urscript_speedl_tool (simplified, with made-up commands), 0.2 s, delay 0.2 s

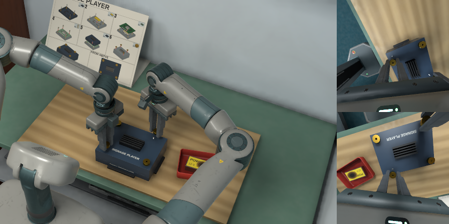R 45 1308 1162, 0 100 0, -69 0 72, 24. L -124 1307 1092, 0 100 0, 61 0 79, 22. Base. Camera 2214, 5 72 69, 100 -7 0

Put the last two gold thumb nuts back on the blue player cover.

right: speedl(in_tool([0.050, -0.004, 0.017, 0.00, 0.00, 0.00]), a=5)
right: rq_move(228)
left: speedl(in_tool([0.060, 0.001, 0.023, 0.00, 0.00, 0.00]), a=5)
left: rq_move(229)
set_base([0.000, 0.000, 0.00])
